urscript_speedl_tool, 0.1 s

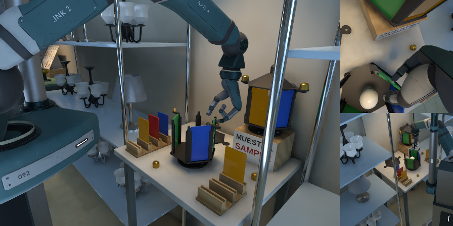R 152 246 687, -60 77 20, 71 63 -32, 14, tips 15 26 125, 16 66 125, 6 44 70. Base. Camera 427, 0 32 95, 100 0 0

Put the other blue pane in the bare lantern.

speedl(in_tool([0.068, -0.166, 0.030, -0.22, -0.33, -0.90]), a=5)
rq_move(223)
set_thumb([0.000, 0.000, 0.000])
set_index([0.000, 0.000, 0.000])
set_middle([0.000, 0.000, 0.000])
set_base([0.000, 0.000, 0.00])
